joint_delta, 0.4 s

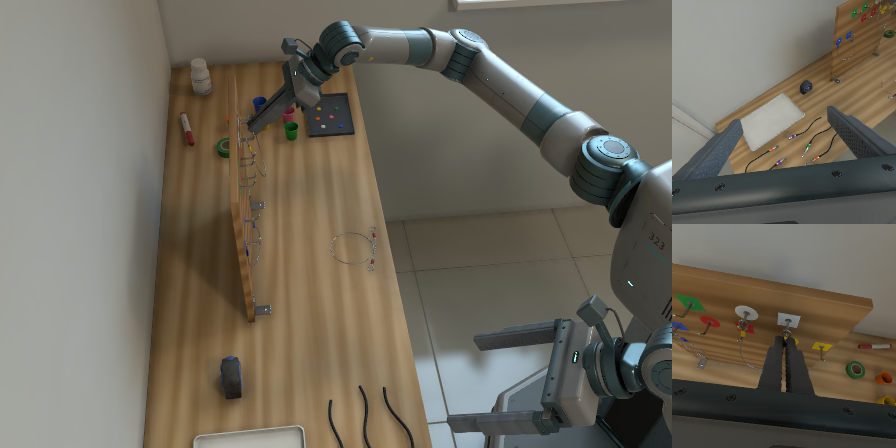R joints 94 92 -70 96 -106 71 26, 572 -745 306, 67 -25 -70, -37 -93 -2, 6. L joints 92 31 -47 111 -99 84 23, 626 29 447, 52 -61 -60, -80 -60 -8, 128. Torso joints 609. Base. Camera 1034 350 1289, -35 -58 -74, -86 52 0

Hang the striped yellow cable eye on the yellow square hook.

R513494520492519547481494 B500500500
